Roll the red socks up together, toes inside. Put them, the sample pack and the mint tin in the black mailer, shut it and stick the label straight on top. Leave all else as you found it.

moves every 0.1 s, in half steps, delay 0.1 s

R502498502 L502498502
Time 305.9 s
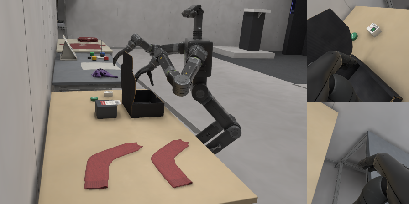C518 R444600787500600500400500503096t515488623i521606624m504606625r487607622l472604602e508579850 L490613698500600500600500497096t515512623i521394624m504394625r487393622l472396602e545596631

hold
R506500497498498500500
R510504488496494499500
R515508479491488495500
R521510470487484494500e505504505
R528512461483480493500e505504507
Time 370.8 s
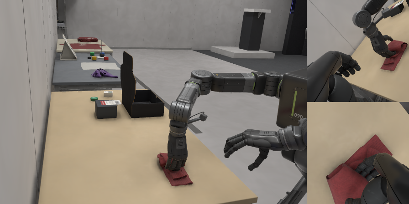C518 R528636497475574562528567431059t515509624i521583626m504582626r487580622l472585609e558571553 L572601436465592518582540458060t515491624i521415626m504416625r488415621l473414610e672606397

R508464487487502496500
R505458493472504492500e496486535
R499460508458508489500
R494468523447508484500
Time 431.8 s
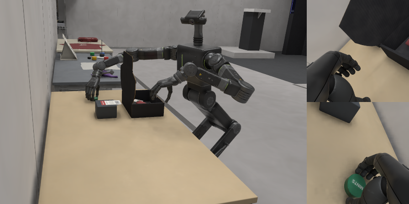C518 R409643700499600496477496403053t515513624i521581625m504582625r487582622l474582611e465579780 L515609606479598499598521503060t515491624i521415626m504416625r488415621l473414610e623593604

Rt500504500i500495500m500495500r500495500l499508498
Rt500504500i500495500m500495500r500495500
Rt500499500i500501500m500495500r500495500
Rt500504500i500499500m501500500r500496500
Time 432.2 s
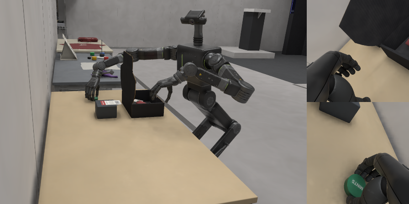C518 R409643700499600496477496403046t515515624i521576625m504576625r487576622l473588609e465580780 L515609606479598499598521503060t515491624i521415626m504416625r488415621l473414610e623593604

Rt501512498i500495499m500499499
Rt501519497i500491499m500498499
Rm500495499
Ri500489498m500493498r500498500
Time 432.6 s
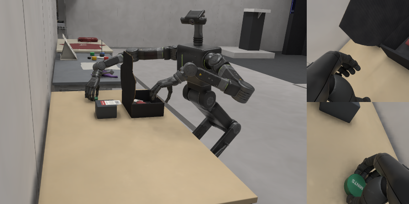C518 R409643700499600496477496403044t515518624i521577625m504577625r488572622l472590609e465580780 L515609606479598499598521503060t515491624i521415626m504416625r488415621l473414610e623593604

hold
hold
R502488502m501494499
R502476502
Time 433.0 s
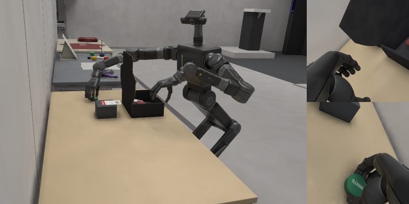C518 R409643700499600496477496403043t515518624i521576625m504576625r488570622l472590609e465580780 L515609606479598499598521503060t515491624i521415626m504416625r488415621l473414610e623593604

R501452504
R501432508
R501408520
R502396534e502448536
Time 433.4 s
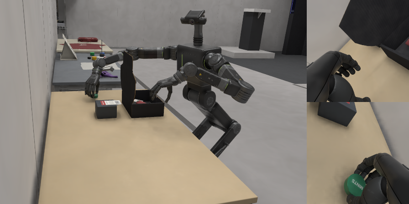C518 R409636700499600496477496403043t515518624i522576625m504576625r488570622l472590609e465576782 L515609606479598499598521503060t515491624i521415626m504416625r488415621l473414610e623593604

R501394557e506448552
R505396570500498500500e509450557
R511402577
R522406571
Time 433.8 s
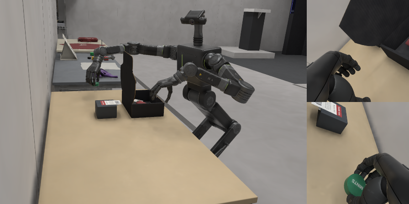C518 R409617709499600496477496403043t515518624i522576625m504576625r488570622l472590609e466567791 L515609606479598499598521503060t515491624i521415626m504416625r488415621l473414610e623593604

R546418559
R572426545
R595436535
R608442527e534480571
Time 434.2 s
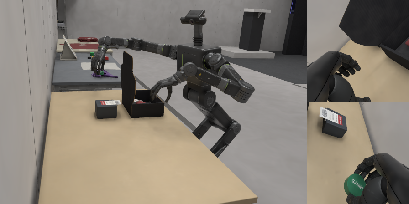C518 R417601721499600496478496403043t515518624i522576625m504576625r488570622l472590609e470561805 L515609606479598499598521503060t515491624i521415626m504416625r488415621l473414610e623593604

R616444526e539480566
R617446523
R617448523
R617446523
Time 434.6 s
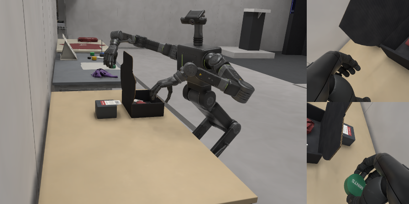C518 R438590726498600496478496403043t515518624i522576625m504576625r488570622l472590609e478558818 L515609606479598499598521503060t515491624i521415626m504416625r488415621l473414610e622593604

R615446524
R615446522
R610454514
R604468503
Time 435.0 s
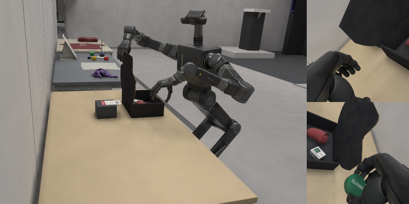C518 R460580730498600496478496403043t515518624i522576625m504576625r488570622l472590609e484557827 L515609606479598499598521503060t515491624i521415626m504416625r488415621l473414610e622593603

R587494475e499480494
R570522448
R554548422
R546564409500498498500
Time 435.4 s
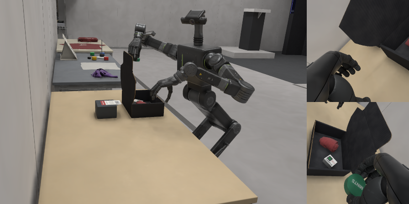C518 R477578727498600496478496403043t515518624i522576625m504576625r488570622l472590609e484554826 L516609606479598499598521503060t515491624i521415626m504416625r488415621l473414610e622593604

R543570402
R543570404e453480402
R543570404e456482394
R543570404e459492385
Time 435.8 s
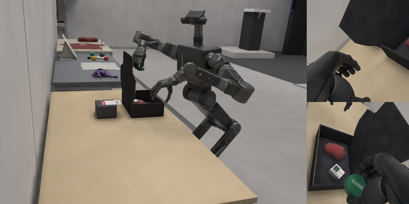C518 R486593706499600497479497402043t515518624i522576625m504576625r488570622l472590609e473550806 L515609606479598499598521503060t515491624i521415626m504416625r488415621l473414610e622593603

R541570402e463500376
R541570404
R536572413t502516497
R532576426
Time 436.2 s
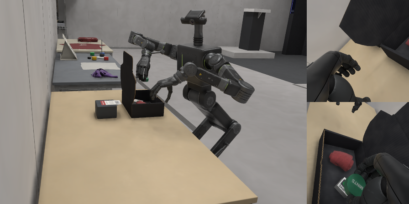C518 R493605690500600497479497402043t515518624i522576625m504576625r488570622l472590609e468550788 L515609606479598499598521503060t515491624i521415626m504416625r488415621l473414610e622593604

R522582450
R512588472
R503588491498500500500e494556475
R500586500e495554485
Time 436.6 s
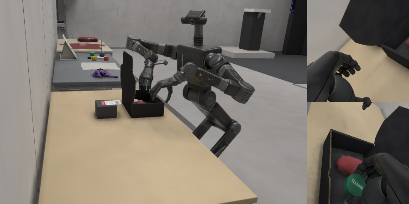C518 R498623678499600497479497402043t516518624i522576625m504576625r488570622l472590609e465561772 L515609605479598499598521503060t515491624i521415626m504416625r488415621l473414610e622593604

R500574502
R500566502
R500550502
R500538502
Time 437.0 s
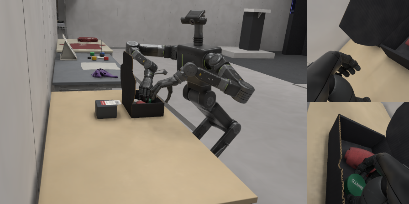C518 R498637678500600497479497402043t516518624i522576625m504576625r488570622l472590609e464570770 L515609606479598499598521503060t515491624i521415626m504416625r488415621l473414610e622593604

R500524502
R500514502
R500504502
hold
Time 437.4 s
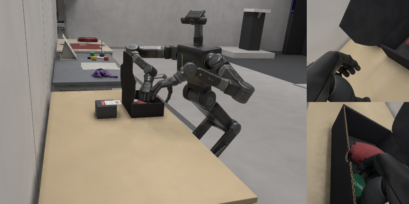C518 R498642678499600496479496402043t516518624i522576625m504576625r488570622l472590609e464573770 L515609606479598499598521503060t515491624i521415626m504416625r488415621l473414610e622593604

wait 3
R499498504
Rt500516497i499490499
hold
hold
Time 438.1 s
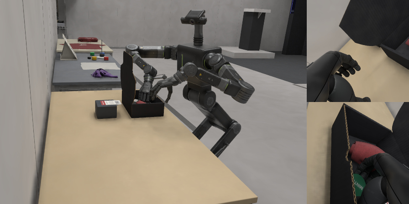C518 R498642678499600496479496402043t516518624i521576625m504576625r488570622l472590609e464573770 L515609606479598499598521503060t515491624i521415626m504416625r488415621l473414610e622593604

Rt500512498i499492499m500495499
Rt500504500i500497500m500498500
Rt500499500i500501500m500501500r500501500
Rt500499500i500501500m500501500r500502500l500501499
Rt500499500i500502500m500502500r500503500l500502499
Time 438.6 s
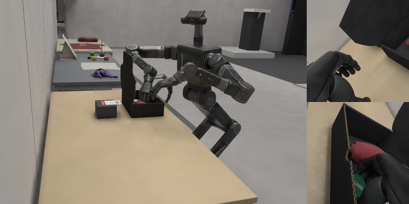C518 R498642678499600496479496402046t516516624i521577626m504577625r488571622l472590609e464573770 L515609606479598499598521503060t515491624i521415626m504416625r488415621l473414610e622593604

Rt500498500i500502500m500503500r500503500l500504499
Rt500494500i500505500m500506500r500507500l500507498
Rt500489500i500510500m500510500r500516500l500507497
Rt500487500i500513500m500513500r500518500l500508496
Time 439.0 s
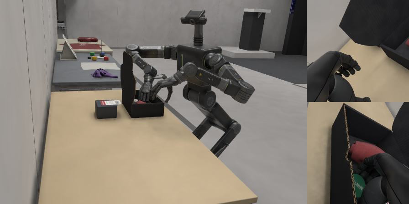C518 R498642678499600496479496402055t516512625i521581626m504582626r488577622l473594607e464573770 L515609606479598499598521503060t515491624i521415626m504416625r488415621l473414610e622593604

Rr500514500
Rt499495500l499506497
hold
Rl499502499
R501496504l499501500
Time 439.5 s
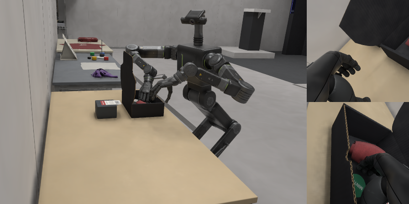C518 R498642678499600496479496402078t515500625i521593626m504593625r488594622l473598606e464573770 L515609606479598499598521503060t515491624i521415626m504416625r488415621l473414610e622593604

Rl499500500
R500494502l500499501
R500492502l500498501
R500488502l500497501
R500480502
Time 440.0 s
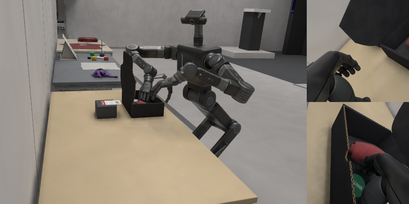C518 R498641678499600496479496402078t515500625i521593626m504593625r488594622l472596607e464572770 L515609606479598499598521503060t515491624i521415626m504416625r488415621l473414610e622593604

R500466502e500472500
R500452502e500460502
R503432504
R503414504
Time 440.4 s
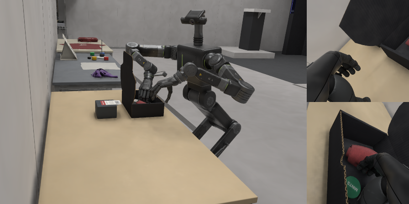C518 R498636678499600496479496402078t515501625i521593626m504593625r488594622l472595607e464568771 L515609606479598499598521503060t515491624i521415626m504416625r488415621l473414610e622593604

R500404502
R500406502e508434511
R500424502
R501448504
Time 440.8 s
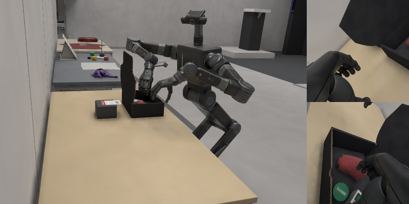C518 R498619678499600496479496402078t515501625i521593626m504593625r488594622l472595607e465557773 L515609606479598499598521503060t515491624i521415626m504416625r488415621l473414610e622593604

R501474504
hold
R500496502
hold
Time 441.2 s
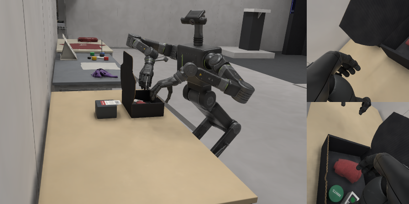C518 R498613678499600496479496402078t515501625i521593626m504593625r488594622l472595607e466553773 L515609606479598499598521503060t515491624i521415626m504416625r488415621l473414610e622593603

hold
B498502498
B491509492
B481519483
B471530474
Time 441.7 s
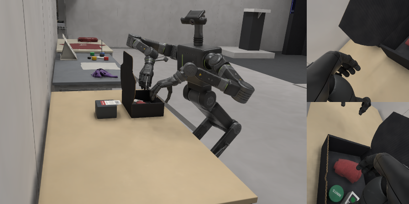C518 R498613679500600496478496403078t515501625i521593626m504593625r488594622l472595607e468552774 L515609606479598499598521502060t515491624i521415626m504416625r488415621l473414610e623593603

B464538467
B459544462
B457546460
B457546460
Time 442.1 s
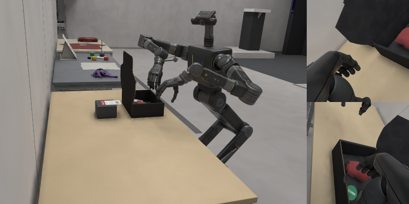C518 R515612681499600496470496405078t515501625i521593626m504593625r488594622l472595607e491552779 L525609607479598501598521494060t515491624i521415626m504416625r488415621l473414610e631593594

B459544461
B463539465
B469532472
B478522481
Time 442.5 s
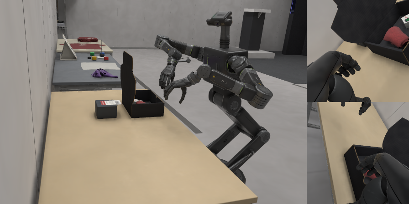C518 R533612682499600497459496409078t515501625i521593626m504593625r488594622l472595607e521553782 L535609607479598504596521483060t515491624i521415626m504416625r488415621l473414610e639593583

B489512490
hold
hold
hold
